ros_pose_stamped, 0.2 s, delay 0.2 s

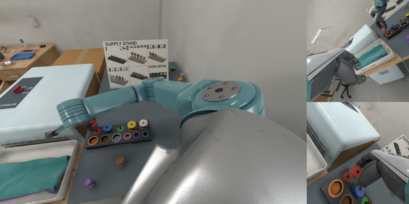R 500 -174 73, 0 0 -100, 83 -55 0, 34, tips 15 22 124, 21 72 125, 4 72 125. L 418 218 147, 20 -14 -97, -80 55 -25, 32, tips 15 -23 124, 21 -70 125, 4 -70 125. Base. Head -59 46. Camera 110 -69 524, 36 -60 -72, -86 -51 0
right_pose: {position: {x: 0.4995, y: -0.1744, z: 0.0729}, orientation: {x: -0.881, y: -0.473, z: 0.001, w: 0.002}}
right_gripper: {position: 0.0344}
right_thumb: {thumb_x: 0.0155, thumb_y: 0.0223, thumb_z: 0.1244}
right_index: {index_x: 0.0213, index_y: 0.0717, index_z: 0.1254}
right_middle: {middle_x: 0.0042, middle_y: 0.0717, middle_z: 0.1246}
left_pose: {position: {x: 0.4177, y: 0.2181, z: 0.1474}, orientation: {x: -0.462, y: 0.878, z: -0.110, w: 0.058}}
left_gripper: {position: 0.0316}
left_thumb: {thumb_x: 0.0155, thumb_y: -0.0233, thumb_z: 0.1238}
left_index: {index_x: 0.0212, index_y: -0.0699, index_z: 0.1251}
left_middle: {middle_x: 0.0041, middle_y: -0.0699, middle_z: 0.1251}
base: {forward: 0.0000, left: 0.0000, turn_left: 0.000}
head: {pan: -1.030, tilt: 0.801}

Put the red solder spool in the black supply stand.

right_pose: {position: {x: 0.4993, y: -0.1743, z: 0.0557}, orientation: {x: -0.881, y: -0.473, z: 0.001, w: 0.001}}
right_gripper: {position: 0.0194}
right_thumb: {thumb_x: 0.0160, thumb_y: 0.0355, thumb_z: 0.1211}
right_index: {index_x: 0.0208, index_y: 0.0619, index_z: 0.1234}
right_middle: {middle_x: 0.0042, middle_y: 0.0681, middle_z: 0.1237}
left_pose: {position: {x: 0.4174, y: 0.2181, z: 0.1475}, orientation: {x: -0.462, y: 0.878, z: -0.110, w: 0.058}}
left_gripper: {position: 0.0315}
left_thumb: {thumb_x: 0.0152, thumb_y: -0.0225, thumb_z: 0.1242}
left_index: {index_x: 0.0207, index_y: -0.0706, index_z: 0.1250}
left_middle: {middle_x: 0.0041, middle_y: -0.0701, middle_z: 0.1248}
base: {forward: 0.0001, left: 0.0002, turn_left: 0.000}
head: {pan: -1.028, tilt: 0.801}
